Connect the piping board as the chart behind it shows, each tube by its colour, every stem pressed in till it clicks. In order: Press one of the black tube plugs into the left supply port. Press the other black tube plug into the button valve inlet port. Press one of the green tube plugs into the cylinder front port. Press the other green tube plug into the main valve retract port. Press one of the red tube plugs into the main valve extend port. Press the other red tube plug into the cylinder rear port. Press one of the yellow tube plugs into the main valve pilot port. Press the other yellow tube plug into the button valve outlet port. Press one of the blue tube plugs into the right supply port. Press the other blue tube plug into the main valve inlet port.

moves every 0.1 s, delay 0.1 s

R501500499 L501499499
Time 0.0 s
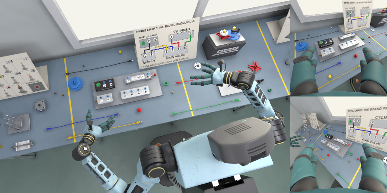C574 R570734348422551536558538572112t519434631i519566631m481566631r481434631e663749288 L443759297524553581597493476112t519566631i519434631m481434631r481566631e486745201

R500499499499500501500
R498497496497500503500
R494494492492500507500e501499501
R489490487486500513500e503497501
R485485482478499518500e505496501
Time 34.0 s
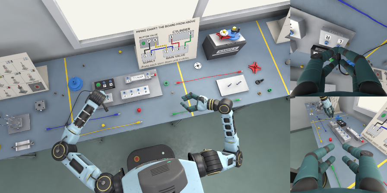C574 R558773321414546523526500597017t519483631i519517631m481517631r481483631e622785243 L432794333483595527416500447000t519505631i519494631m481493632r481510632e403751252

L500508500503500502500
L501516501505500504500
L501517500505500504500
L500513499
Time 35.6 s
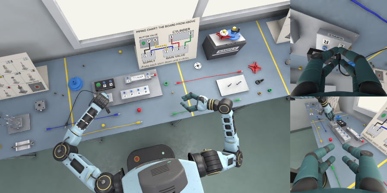C574 R558773321414546523526500597017t519483631i519517631m481517631r481483631e622785244 L432803334479593532416500446000t519505631i519494631m481493632r481510632e404754251

L499510500
L499512500
L499514500
L498514500
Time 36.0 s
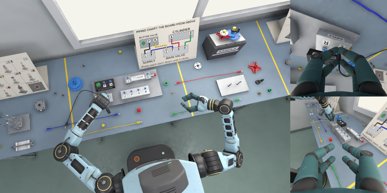C574 R558773320414546523526500597017t519483631i519517631m481517631r481483631e622785244 L432804334479592533416500446000t519505631i519494631m481493631r481510632e404754251

L498514500
hold
hold
L498502500499500500500r500484493
L499498499500500500500t500496498i500508496m500508496r500489495
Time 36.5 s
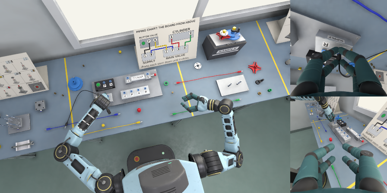C574 R558773320414546523526500597017t519483631i519517631m481517631r481483631e622785244 L433805334479592533416500446000t519505631i519494631m481493631r481510632e404755251

L499497499t500505500i500497499m500498499r500499498
L500495498t500511500i500490500m500491500r500506499
L506485491501498498500t500511500i500490500m500490500r500507499
L512474483503494495500i500492500m500491500r500507500
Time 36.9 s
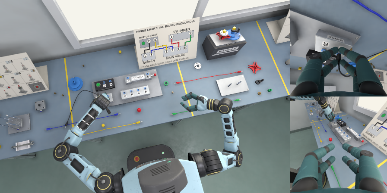C574 R558773321414546523526500597017t519483631i519517631m481517631r481483631e622785244 L432805333478592533416500446003t519510631i519491631m481490631r481512631e404755250

L514470480507485488500t500503500m500496500r500503500
L513472482509477481500
L511474485510471475500
L510475487508469471500e489494480
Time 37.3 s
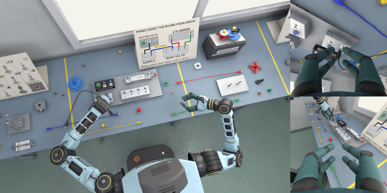C574 R558773321414546523526500597017t519483631i519517631m481517631r481483631e622785243 L438794327486592538429517432018t519517631i519483631m481482631r481517631e400753244

L508475487506468469500
L506475486503468468500
L504475485500468467500
L503475485497469467500
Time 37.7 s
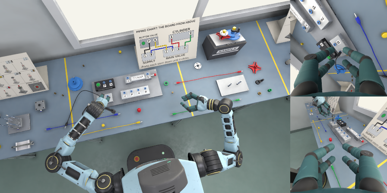C574 R558773321414546523526500597017t519483631i519517631m481517631r481483631e622785243 L440787324502591542465540415018t519517631i519483631m481483631r481517631e397751238

L502475485494470467500
L501474484492471467500
L500473481490472466500
L499471478490474465500
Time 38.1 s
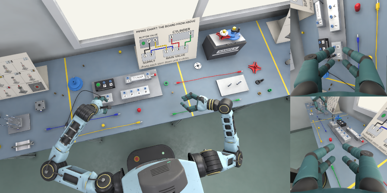C574 R558773321414546523526500597017t519483631i519517631m481517631r481483631e622785243 L442777318525588541521536409018t519517631i519483631m481483631r481517631e393747228

L498469474491478465500
L498468472494482467500
L499469471498488471500
L501471471501492476500
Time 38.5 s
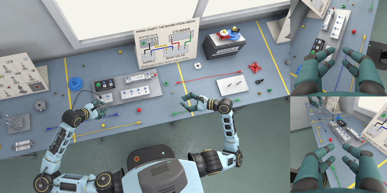C574 R558773321414546523526500597017t519483631i519517631m481517631r481483631e622785243 L442767310546579542552514416018t519517631i519483631m481483631r481517631e391741217

L501474473503495481500
L501477476505496485500e511467458
L501480479505497488500
L501482482505498490500
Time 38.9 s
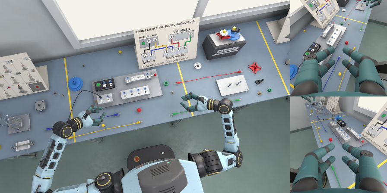C574 R558773321414546523526500597017t519483631i519517631m481517631r481483631e622785244 L442758301560564548561502421018t519517631i519483631m481483631r481517631e393727200

L500488488
L500494494502500497500
hold
hold
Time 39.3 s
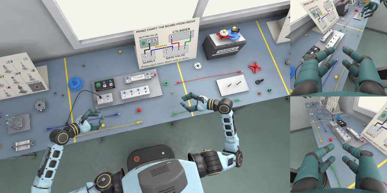C574 R558773321414546523526500597017t519483631i519517631m481517631r481483631e622785244 L443753296564556552563500422018t519517631i519483631m481483631r481517631e396723192

hold
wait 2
L501500498
L502500498
hold
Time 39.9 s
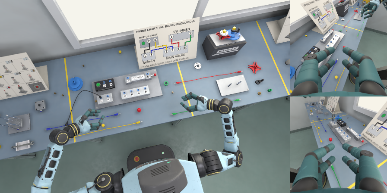C574 R558773321414546523526500597017t519483631i519517631m481517631r481483631e622785244 L443753296564556552563500422018t519517631i519483631m481483631r481517631e396723192

L501500498
hold
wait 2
B500502500
B501508500
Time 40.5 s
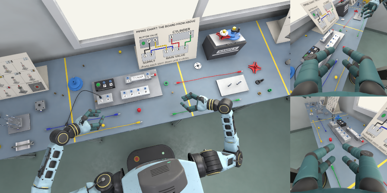C574 R558773321414546523526500597017t519483631i519517631m481517631r481483631e622785244 L443753296564556552563500422018t519517631i519483631m481483631r481517631e396723192

B502516500
B504525500
B505533500
B506540500
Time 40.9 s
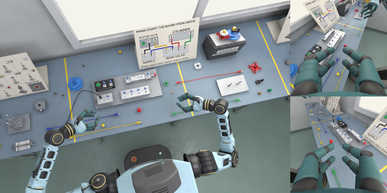C574 R550773320414546523526500597017t519483631i519517631m481517631r481483631e616785243 L435753295564556552563501422018t519517631i519483631m481483631r481517631e389723191

B506547501
B507553501
B508557500
B509561500
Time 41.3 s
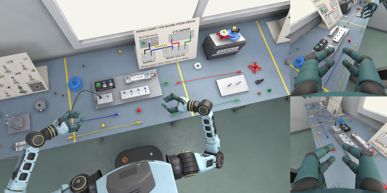C574 R525773319414546523526500597017t519483631i519517631m481517631r481483631e589785242 L410753293564556552563500422018t519517631i519483631m481483631r481517631e363723189

B509564500
B509566500
B509567501
B509567501
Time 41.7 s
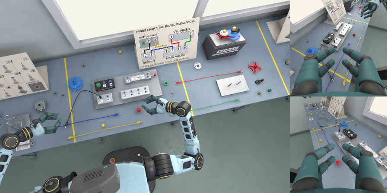C574 R499773317414546523526500597017t519483631i519517631m481517631r481483631e568785240 L385753292564556552563500422018t519517631i519483631m481483631r481517631e341723188

B509565500
B509562500
B508558501
B507553501
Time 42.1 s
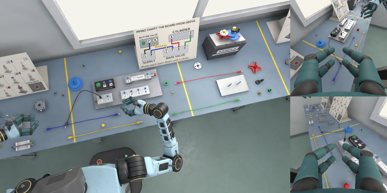C574 R471773315414546523525500597017t519483631i519517631m481517631r481483631e539785238 L356753289564556552563500422018t519517631i519483631m481483631r481517631e313723185

B507547500
B506540500
B504533500
B503526500
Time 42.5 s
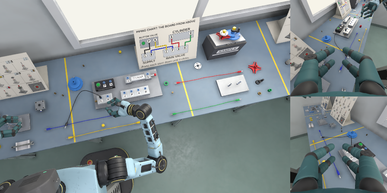C574 R451773314414546523525500597017t519483631i519517631m481517631r481483631e518785237 L336753288564556552563500422018t519517631i519483631m481483631r481517631e292723184

B503518500
B502509500
hold
hold
